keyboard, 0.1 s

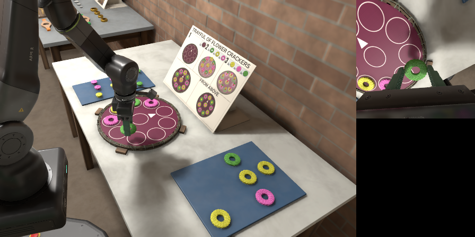R -145 654 746, 1 100 0, 2 0 -100, 56. Base. Camera 739, 3 63 77, 100 -4 0

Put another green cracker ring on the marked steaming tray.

> a13 f8 w12 x2
